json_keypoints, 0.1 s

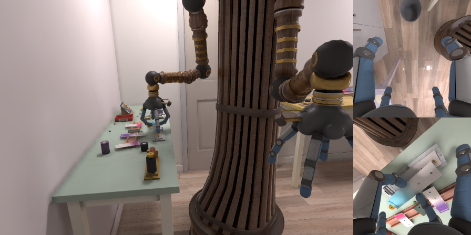R 293 -384 57, 0 -1 -100, 81 -58 1, 39, tips 0 -31 163, 136 0 165, 0 27 163, -137 0 165. L 492 466 146, 0 0 -100, 0 -100 0, 195, tips 0 110 179, 110 0 179, 0 -110 179, -110 0 179. Base. Camera 1095 537 445, -71 -65 -27, -67 74 -4
{"right": {"points": [292.5, -383.5, 177.0, 268.9, -367.2, 56.8, 316.8, -401.3, 57.2], "thumb": [0.0, -31.5, 162.7], "index": [136.1, 0.1, 165.3], "middle": [0.4, 27.0, 163.2], "ring": [-136.7, -0.1, 165.1]}, "left": {"points": [492.3, 466.1, 266.4, 492.1, 358.4, 146.4, 492.1, 573.8, 146.4], "thumb": [0.0, 109.7, 178.8], "index": [109.8, 0.0, 178.8], "middle": [0.0, -109.8, 178.8], "ring": [-109.8, 0.0, 178.8]}, "base": [0.0, 0.0, 0.000]}

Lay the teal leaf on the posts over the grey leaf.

{"right": {"points": [298.6, -359.3, 166.7, 282.4, -344.4, 46.7, 315.3, -374.1, 46.7], "thumb": [0.0, -28.9, 161.2], "index": [136.0, 0.1, 165.4], "middle": [0.4, 23.4, 161.2], "ring": [-136.2, -0.1, 165.5]}, "left": {"points": [492.5, 466.0, 266.5, 492.1, 358.3, 146.5, 492.2, 573.7, 146.5]}, "base": [0.0, 0.1, 0.000]}
